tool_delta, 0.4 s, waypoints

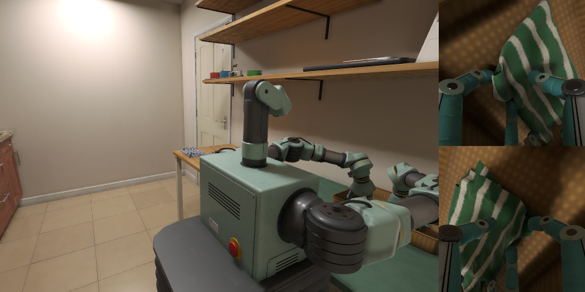R 743 502 815, 38 90 22, -78 44 -45, 51, tips 0 -33 146, 29 17 146, -29 17 146. L 668 502 944, 38 90 22, 78 -44 45, 52, tips 0 34 147, 30 -17 147, -29 -18 146. Base. Camera 546, 0 24 97, 100 -1 0

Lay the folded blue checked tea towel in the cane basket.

R501495487500500500499t500499500i500499500m501499500 L500505487500500500498t500500500i500500500m500500501 B500500500
